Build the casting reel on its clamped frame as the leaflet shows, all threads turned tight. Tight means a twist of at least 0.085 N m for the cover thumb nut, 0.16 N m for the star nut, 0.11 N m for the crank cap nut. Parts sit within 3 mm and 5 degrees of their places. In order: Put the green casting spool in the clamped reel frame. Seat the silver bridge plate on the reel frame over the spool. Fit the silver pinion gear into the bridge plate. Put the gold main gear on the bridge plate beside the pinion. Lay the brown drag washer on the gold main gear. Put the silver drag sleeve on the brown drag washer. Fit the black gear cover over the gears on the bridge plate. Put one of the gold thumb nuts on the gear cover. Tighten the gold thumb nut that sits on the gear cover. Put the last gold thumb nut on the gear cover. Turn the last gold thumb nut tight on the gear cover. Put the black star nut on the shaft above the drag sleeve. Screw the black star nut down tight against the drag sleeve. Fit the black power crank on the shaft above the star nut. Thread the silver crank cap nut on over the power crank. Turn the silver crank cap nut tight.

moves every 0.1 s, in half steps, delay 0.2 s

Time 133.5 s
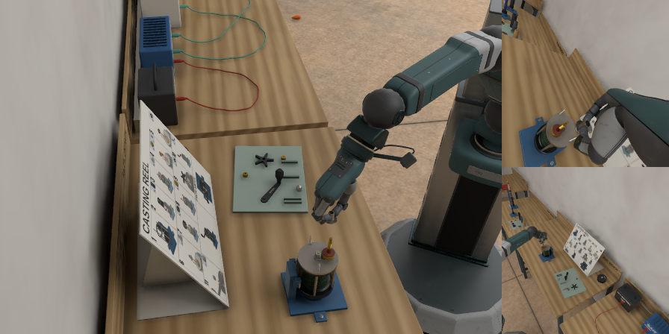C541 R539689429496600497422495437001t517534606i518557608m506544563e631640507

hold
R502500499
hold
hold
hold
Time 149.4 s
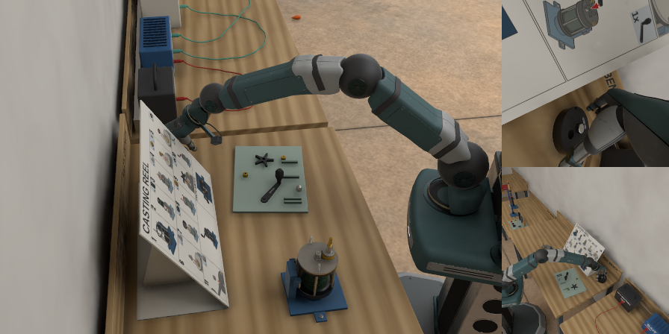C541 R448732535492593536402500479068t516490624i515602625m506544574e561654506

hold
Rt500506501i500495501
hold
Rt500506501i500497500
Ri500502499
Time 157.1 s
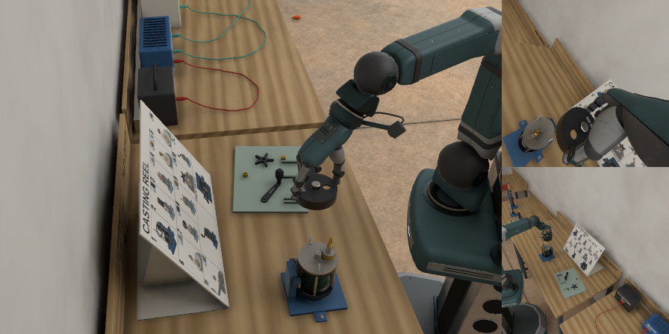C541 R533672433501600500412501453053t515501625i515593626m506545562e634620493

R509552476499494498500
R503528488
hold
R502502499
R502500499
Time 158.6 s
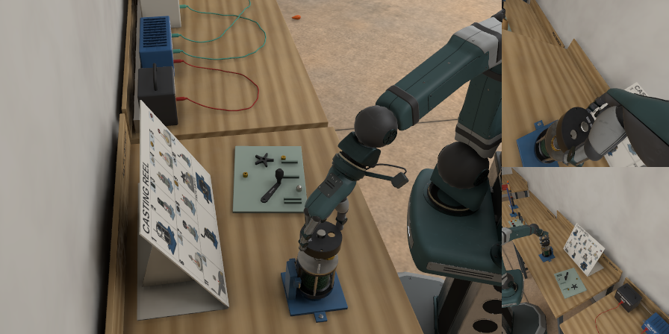C541 R535693424500600500417500444053t515501625i515593626m506545562e629619491

hold
hold
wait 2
R498506501502500499500
R498514501
R500518500
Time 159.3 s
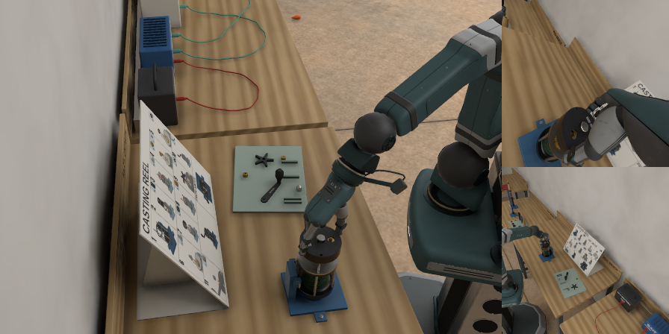C541 R536696424500600500417500444053t515501625i515593626m506545562e629619490

R501518502
R500516500
R500514500
R501514502
R501512502
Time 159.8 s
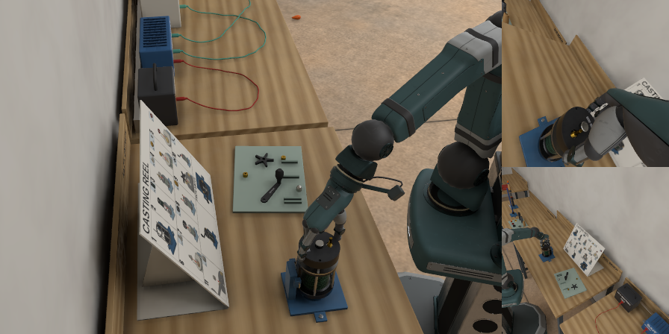C541 R535701424500600501417501444053t515501625i515593626m506545562e627619489

R500512500
R500512500
hold
R501502502
hold
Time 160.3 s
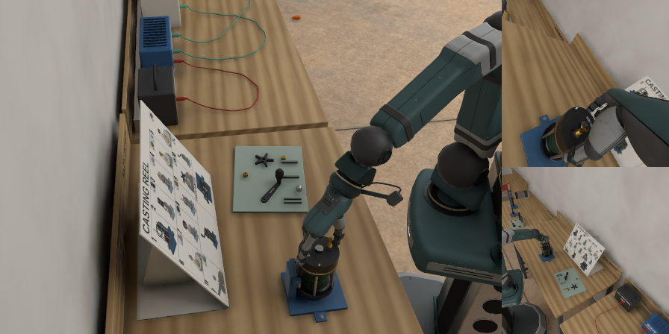C541 R535704424500600501417501444053t515501625i515593626m506545562e626619489

Rt499511500i501489501
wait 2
Rt500505501i500494501
Rt501500500i499500500
Rt500498500i499502500
Rt500496500i500504500
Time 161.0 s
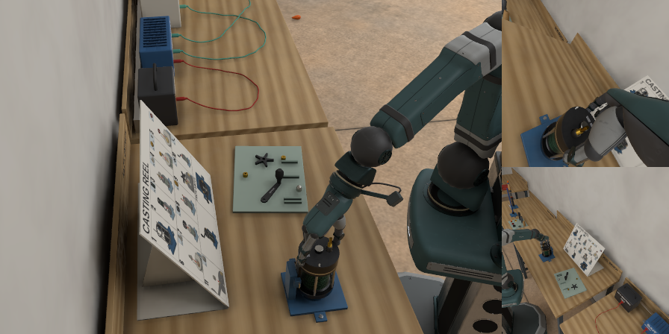C541 R535704425500600501417501444053t515501624i516594626m506545562e626619489

Rt499491499i500507499m500499503
Rm500499507
Rt500495500m500498507
Rm500499507
Rm500500505
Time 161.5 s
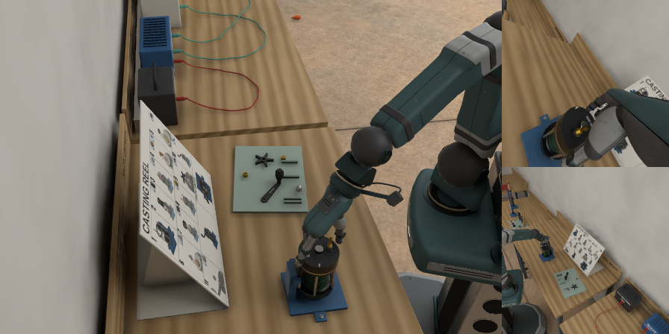C541 R536704425500600501417501444064t515493624i515602625m506544565e626619489

Rm500501504
hold
hold
hold
hold
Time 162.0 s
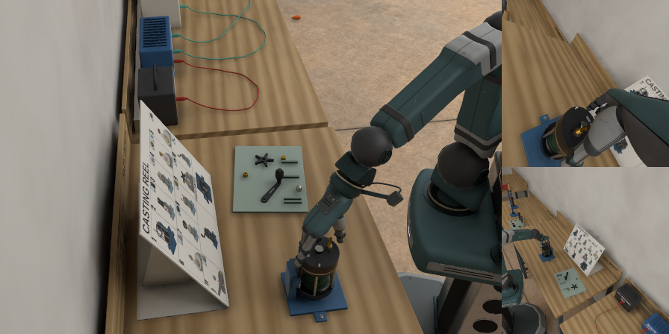C541 R536704425500600501417501444067t515491624i515602625m506544574e626619489

R500490500
R500476500
R500464500
R500458500
R500468500
R500484500
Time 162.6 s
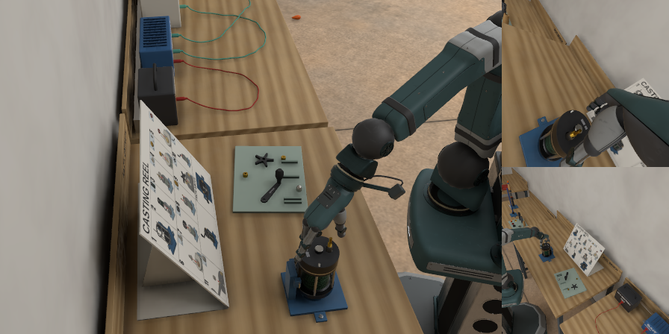C541 R536698425500600501417500444067t515491624i515602625m506544574e628619490

hold
R500500500
hold
R500488500t500512500i500485501
R500466500
R500450500t500511500i500488500
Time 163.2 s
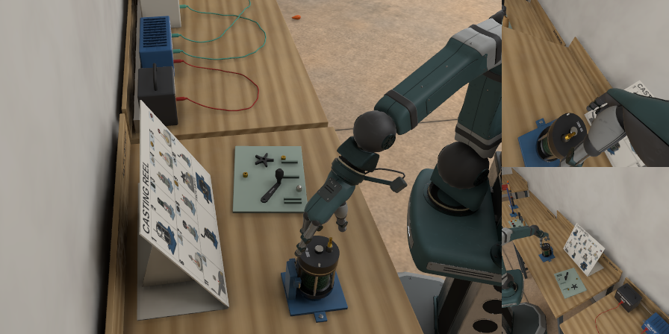C541 R536695425500600501417501444067t515491624i515602625m506544574e629619490

R500442500t500510500i500490500
R500454500498502501500t500512500i500489500
R501478502t500511500i500489500
Rt500510500i500488500
Rt500509500i500487500
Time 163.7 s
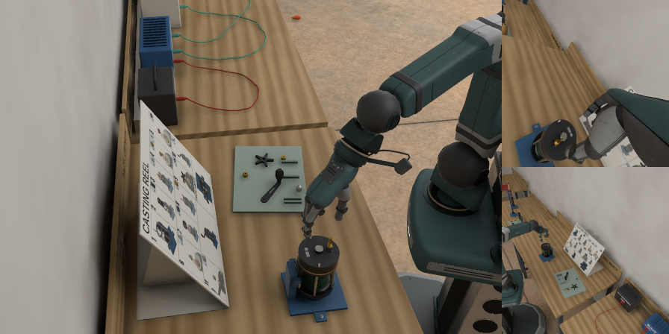C541 R536684424500600500417500445038t515509625i515581626m506544574e631619492

Rt500509500i500494500
Rt500510500i500495500 B498500500
Rt500502499i500494499 B490500500
Rt501505499i501490498m500500497 B475500500
R504498499500500500500t500502499i500497499m499500500 B460500501
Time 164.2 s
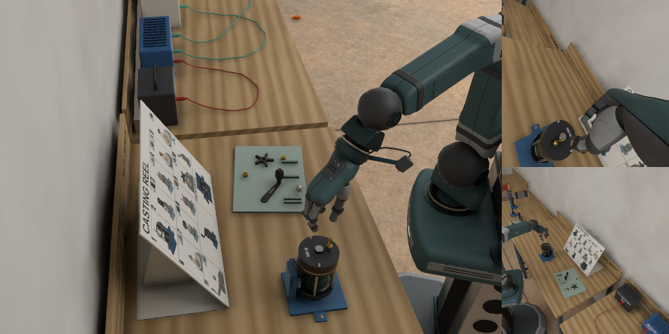C541 R536683425500600500416500445017t515524625i515568626m506544574e631619492

R504496499t500506499i500497499m500500499 B451500501
Rt500499500i500503500m500500502 B450500501
Rt500502500i500498500m501500500 B457500501
Rt499499501i499504501m500500501 B470500501
Rt500500501i499504501 B486500500
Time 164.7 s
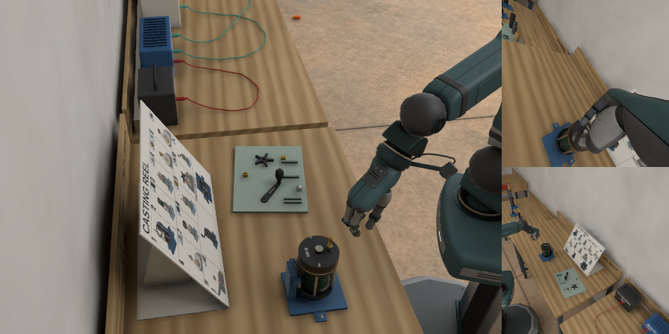C541 R556683420500600500417500445008t515529623i516561624m506544573e651619487

hold
hold
hold
hold
hold
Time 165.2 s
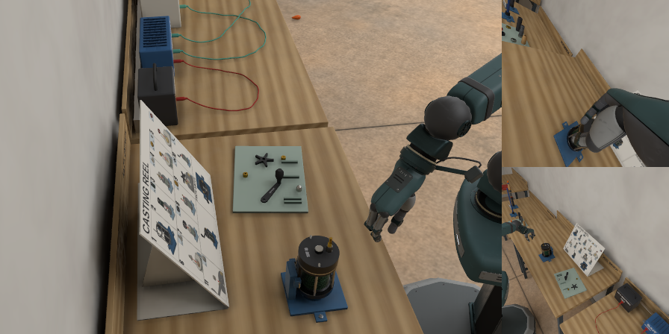C541 R563683418500600500417500445011t515528625i515565625m506544574e659619485

R497474502498500501500
R493450508498502504500
R475454526492508513500
R455470543487516522500
R444484556483520528500
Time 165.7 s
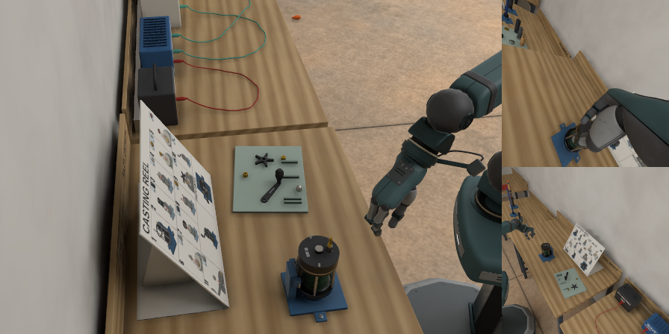C541 R563678418498600499416498445011t515528625i515565625m506544574e660619486

R439492562485520531500
R437500569487520530500
R433504574489522528500
R429508582491524529500
R428510588493524528500
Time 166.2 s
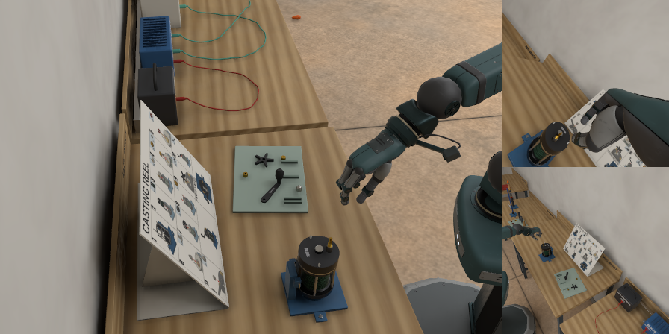C541 R548673432474596488412471462011t515528625i515565625m506544574e666620488

R431514591494524522500
R432516593498524517500
R433520594498522511500
R437522596500522507500
R439524600501522502500
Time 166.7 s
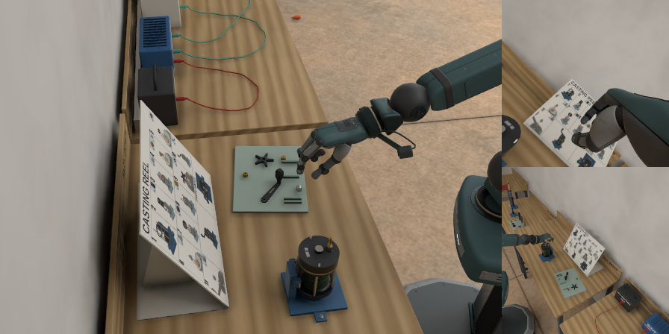C541 R529675454452587490415451483011t515528625i515565625m506544574e661619484

R441528601501522494500
R445532600500520487500
R448536601501520482500
R449542600501518477500
R453548597499518471500
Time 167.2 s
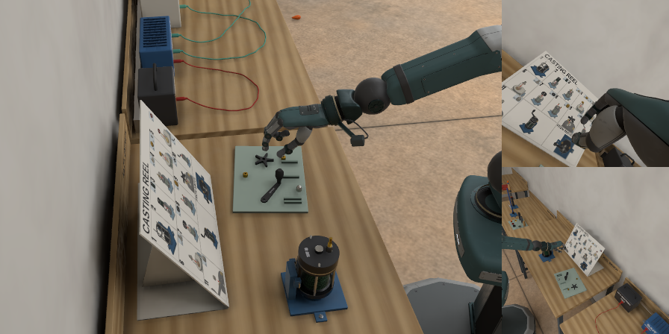C541 R513682479453588499412453501011t515528625i515565625m506544574e646620483

R459556593498516467500
R464562586497514465500
R468572578497512465500
R472582570495510466500
R480590554495508474500
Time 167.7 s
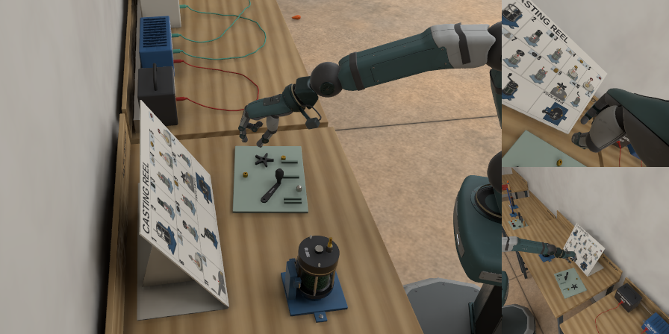C541 R502696503479598503404479515011t515528625i515565625m506544574e625625488

R487590537497506482500
R494576519
R497556510
R501528504500500500500
hold
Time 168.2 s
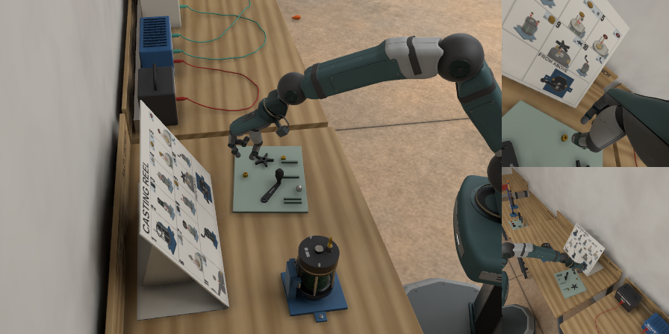C541 R498719515500600500402500522011t515528625i515565625m506544574e607635494

R500500500
hold
hold
R502514499
R503530500
R503540500
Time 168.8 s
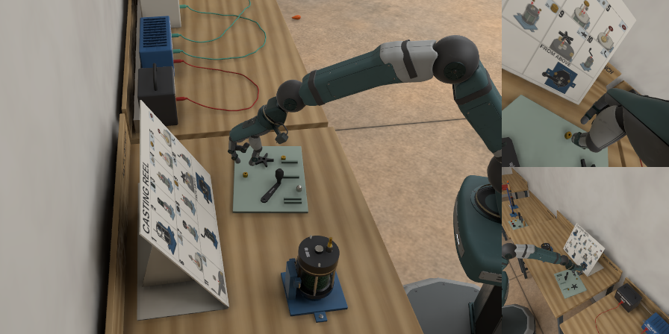C541 R498723515500600500402500522011t515528625i515565625m506544574e606636495

R501540502
R501534502
R500524500
R502512499
R500504500
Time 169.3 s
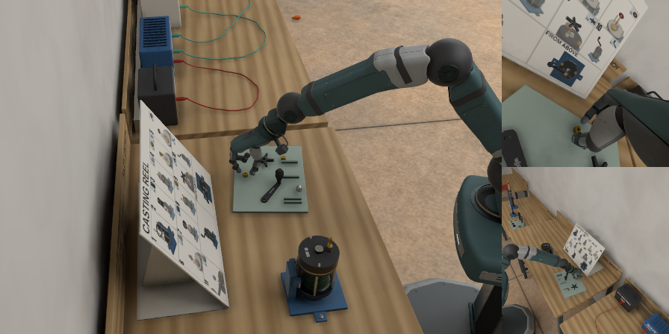C541 R498732516500600500402500522011t515528625i515565625m506544574e603639495

hold
hold
Rt500506500i501495500
hold
Rt500506500
Rt500506499i500495500
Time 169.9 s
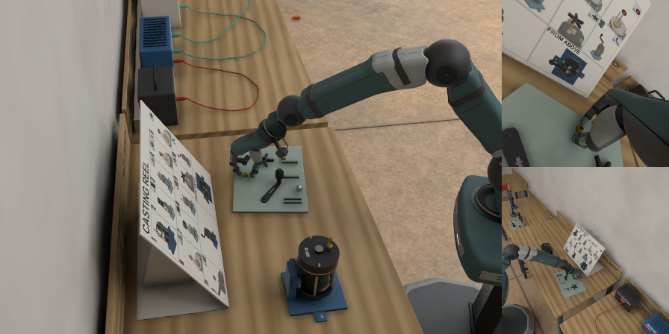C541 R498733516500600500402500522010t515529625i515564625m506544574e603639495

Rt500506499
Rt500502499i500499499
Rt501506498i501496498m500500499
Rt501507498i501494498m500500497
R500500500
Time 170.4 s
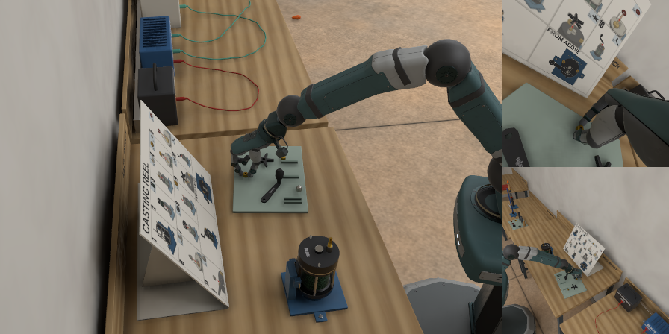C541 R498733515500600500402500522002t515534625i516559626m506544574e603639495

R500484500t500506498m500500497
R502464499t500505499i501495499m500500497
R501438492500500507500t500503499i501497499m500500497
R503420480502498513500m500500497
R506416461504494519500
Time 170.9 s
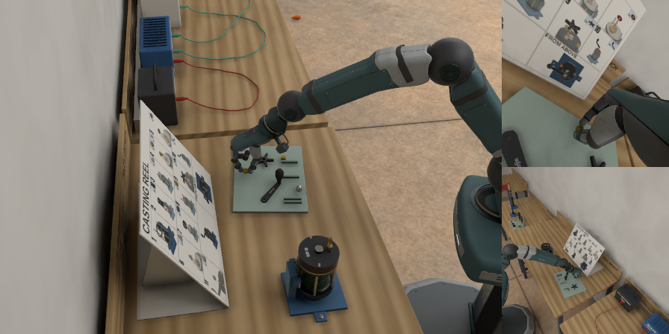C541 R498728515500600500402500522002t515535624i516559626m506544570e604638495

R508422444506490528500i500496499
R510432433507488532500
R511444427505488534500
R512452419504486532500
R516458411503484530500
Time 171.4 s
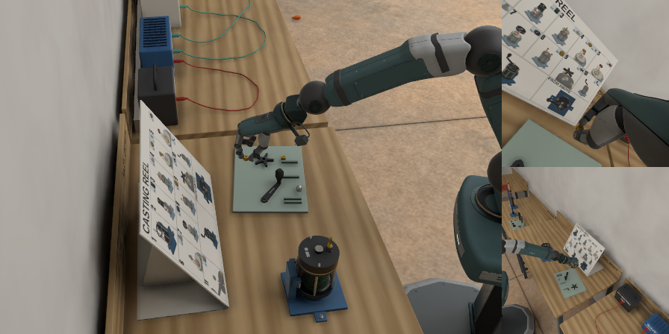C541 R499708502476597504404475514002t515534624i516559625m506544567e618628489

R520462406500484527500
R522466402499482523500
R525470399500480517500
R529474399498480511500t500504499
R532478399498480504500t500505499i501495498
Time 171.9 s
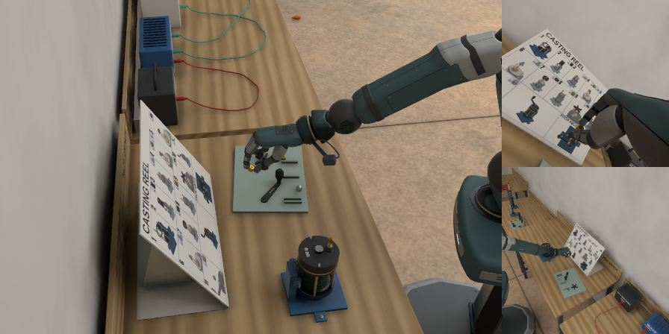C541 R503696478451587500413451499002t515534624i516559625m506544567e631623483

R535480399499480498500t500506499i501494498m500500499
R538484400500480493500t500507498i501494498
R542486402502480486500m500500498
R545488402503480480500
R547490405505480476500
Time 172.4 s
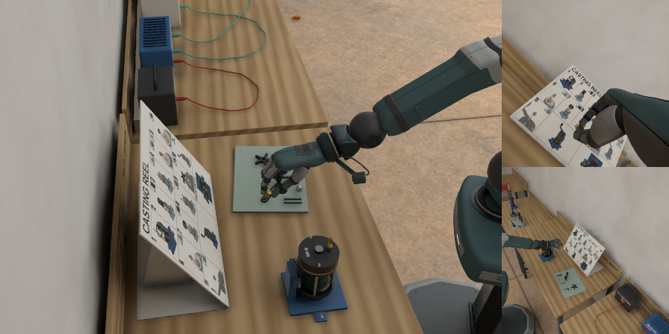C541 R513691452452587491414451483001t515535624i516559625m507544567e639621480

R546494411507480472500
R546496418510482470500
R546500424512482469500
R543504431512484469500
R539512439512486469500
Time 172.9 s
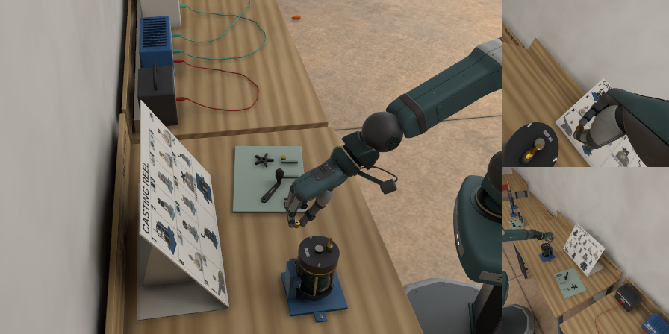C541 R526690429476597491410475465001t515535624i516559625m507544565e642621478

R534518445513488473500
R524528462509492481500
R513532478504496489500t501505499
R506522491t501504499i500495499
Rt501503499i500497499m500500501
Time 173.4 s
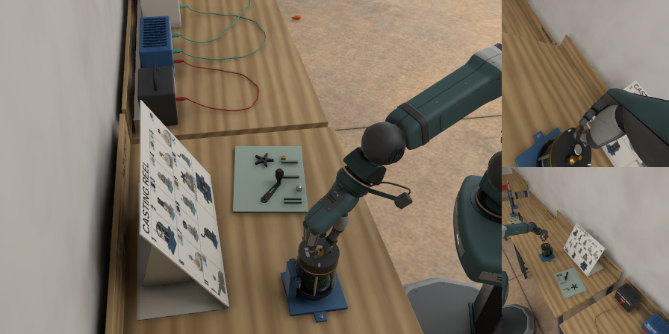C541 R535695416499600500411499454001t515535624i516559625m507544565e636622473

Rm500500502
Rt500504499
hold
hold
R499504498500498503500
R498506497501496504500
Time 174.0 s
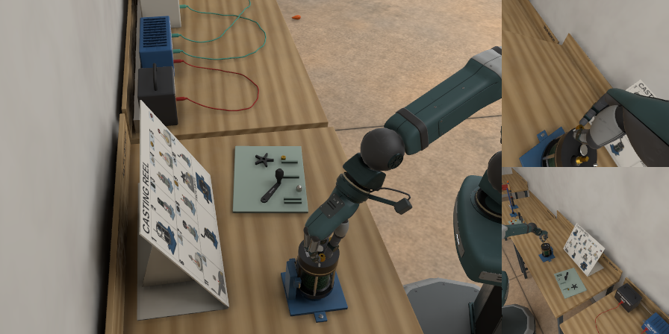C541 R535697416500600500411500454002t516535624i516559625m507544567e635623472

R498508497501496504500
R496510498501496504500
R497510500
R500510500
R500510500
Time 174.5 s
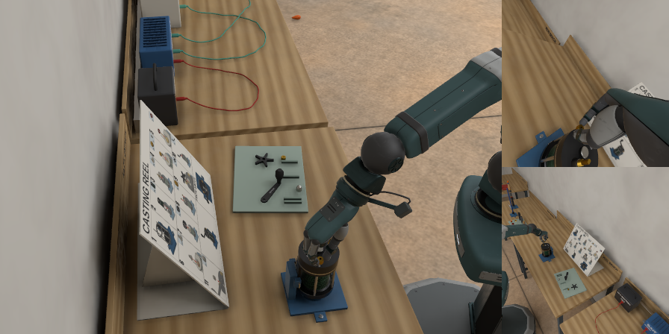C541 R535698415497600501413498451002t516535624i516559625m507544567e635623472

R500508500
hold
hold
R500500500
hold
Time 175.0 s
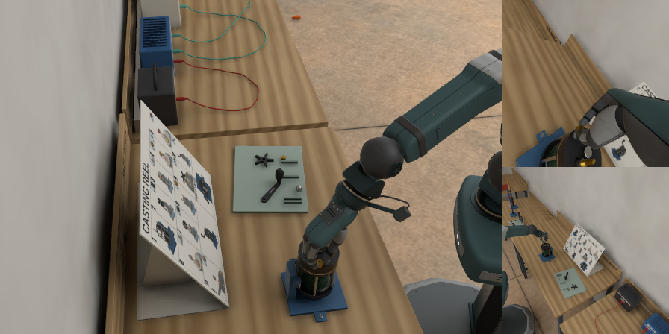C541 R535701415497600501413497451002t516534624i516559625m507544567e634623472

hold
Rt500502500i500498500
Rt500499500i500499500
Rt500498500i500502500
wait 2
Ri499500500
R500500503496506498500m500500502
R498502504491516492500i500501500
R498502504489522488500i500501500m500501503
R498500504486524491500m500500502
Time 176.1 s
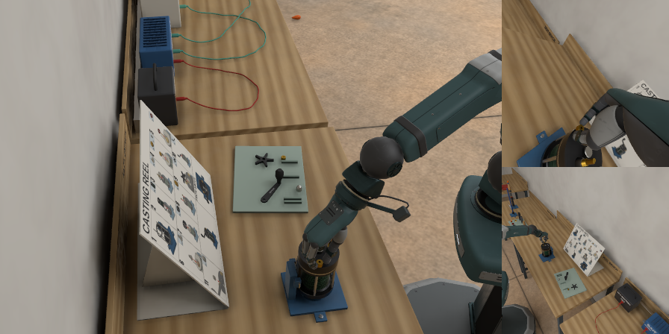C541 R535701415498600499411498454005t515532624i515561625m507544568e634623472

R498498504485524494500m500500502
R499500506484524495500m500500502
R499502506482526496500m499500502
R501500504482524496500m499500502
R512500513486520498500
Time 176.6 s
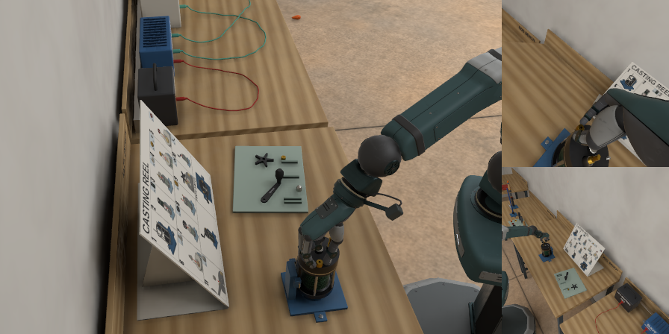C541 R534701415504599484403500475005t515532624i516561625m507544571e634623472

R531500529493512498500m500500502
R529500533
R501500522500502500500m500499501
R470500497
R453500473
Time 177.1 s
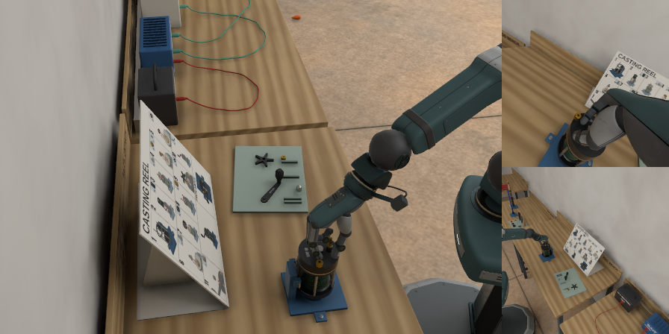C541 R539701420503597475401500488006t515532624i515563625m506544574e640621476

R455500459500496500500
R468502454500494500500
R487502460500494500500
R510502473498494501500t510515498
R530502500t507518497
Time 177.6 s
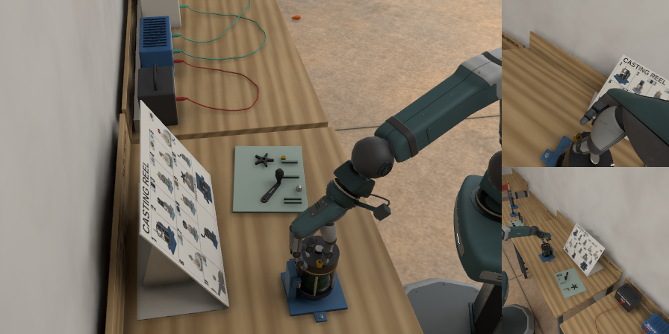C541 R530701413504597476401501485020t508517626i516562625m506543574e631624471

R549498529498500501500t502506499
R545498541500504500500t499499500
R532500546500506500500
R512502543502506499500
R491500529502506499500i500485497
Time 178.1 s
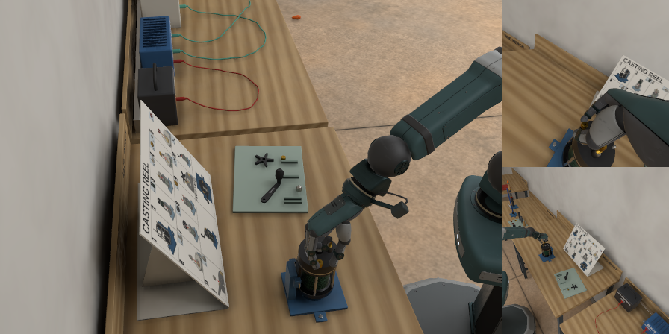C541 R538701416503597475401499485009t516534624i516572627m506543574e638622474

R466500498i500491498
R451502474502500499500i500498500
R456500461500496500500i500501501
R468500454500494500500
R487502460500494500500
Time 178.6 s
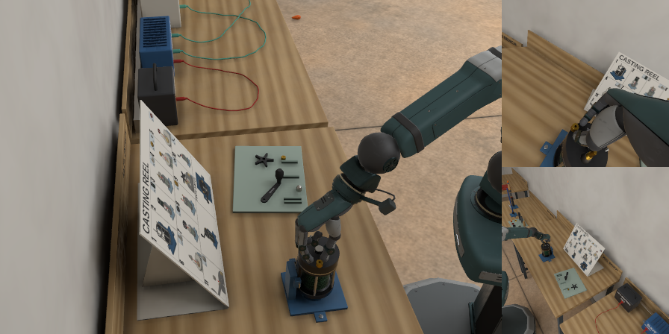C541 R532701417503597476401500487007t514530624i516560625m506543574e636622474

R510504473498496501500t511514499
R530500500t508518498
R547498530t503507499
R545498541500502500500t499500500
R531500545500506500500
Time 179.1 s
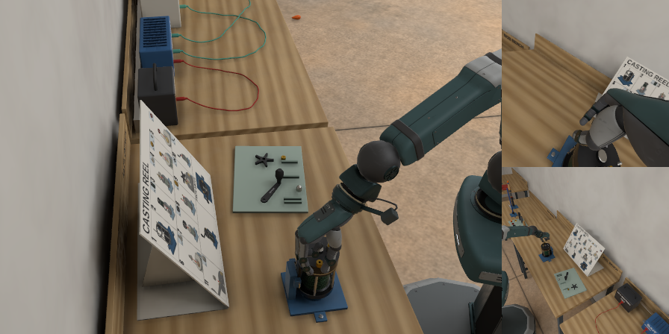C541 R534701412504597475401500484003t517534624i516562626m506543574e633623471

R512502543500508497500
R493502530t499498500i500485497
R467500499i500490497
R450502473i500498499
R454500462500496500500i500502500
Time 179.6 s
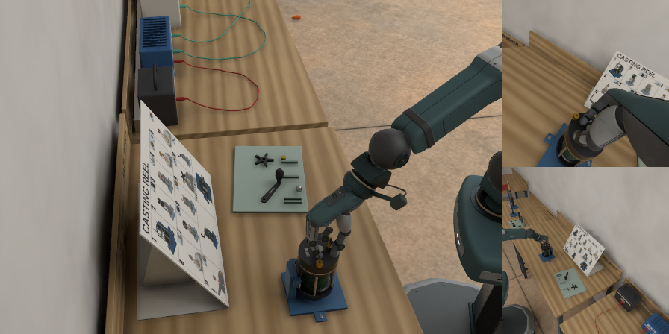C541 R537701420503597475401500488005t515532624i516561625m506543574e640621476

R469500455500494500500
R480500460498494501500t504506500
Rt510514499
R491502492t509520498
Rt503510498
